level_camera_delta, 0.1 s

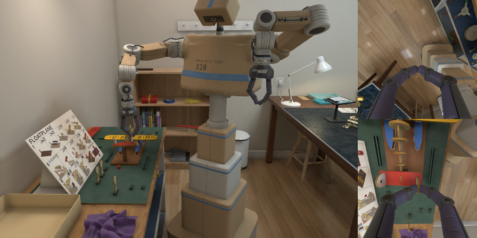R -241 494 1259, 4 100 0, 100 -4 -3, 0, tips 0 -5 144, 0 8 146. L 319 275 1054, 0 100 0, -85 0 52, 0, tips 0 9 145, 0 -5 146. Base. Camera 667, 0 31 95, 100 1 0

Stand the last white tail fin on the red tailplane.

R500501501500500500501t500526482i500460470 L500500500500500500501t500498499i500504498 B500500500
